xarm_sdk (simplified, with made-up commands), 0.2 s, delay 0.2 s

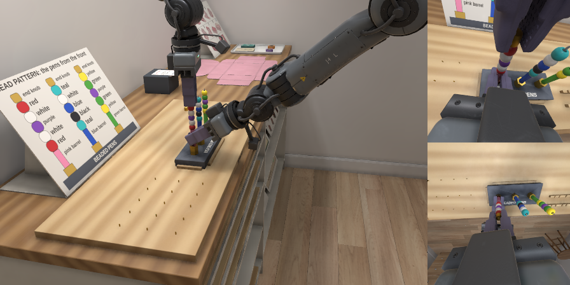R 328 46 187, 0 0 -100, 10 -100 0, 13. L 328 46 86, 84 -13 -53, -15 -99 0, 10. Base. Camera 65 935 502, 21 -88 -42, -98 -21 -4
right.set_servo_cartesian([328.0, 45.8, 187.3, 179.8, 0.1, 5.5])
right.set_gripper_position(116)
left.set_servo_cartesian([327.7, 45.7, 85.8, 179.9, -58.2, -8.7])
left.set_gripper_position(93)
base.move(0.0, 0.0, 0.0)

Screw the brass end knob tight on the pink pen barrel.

right.set_servo_cartesian([328.1, 45.7, 186.1, 179.8, 0.2, 11.4])
right.set_gripper_position(216)
left.set_servo_cartesian([327.4, 45.5, 85.7, 179.9, -58.1, -8.7])
left.set_gripper_position(0)
base.move(-0.1, 0.0, 0.0)
